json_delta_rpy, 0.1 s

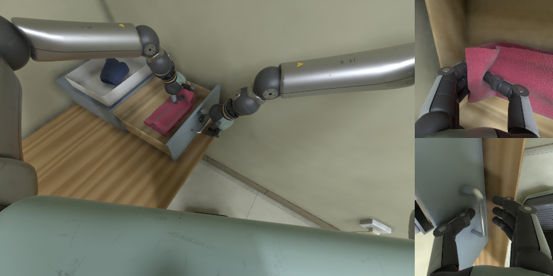R 506 53 69, 23 50 -83, -35 -76 -55, 32, tips 0 -25 145, 23 24 146, 0 24 147, -23 23 147. L 661 180 59, 34 -14 -93, -86 37 -37, 4, tips 0 7 137, 23 -10 143, 0 -15 144, -23 -12 143. Base. Camera 124 8 586, 52 6 -85, 11 -99 0

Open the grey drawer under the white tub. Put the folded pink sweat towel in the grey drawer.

{"right": {"grip": 0.27}, "left": {"position": {"x": -4.9, "y": 2.3, "z": 17.7}, "rotation": {"roll": 0.0, "pitch": 0.1, "yaw": -0.2}, "grip": 0.07, "thumb": {"thumb_x": 0.0, "thumb_y": 2.8, "thumb_z": 1.0}, "ring": {"ring_x": 0.0, "ring_y": -1.0, "ring_z": 0.4}}}
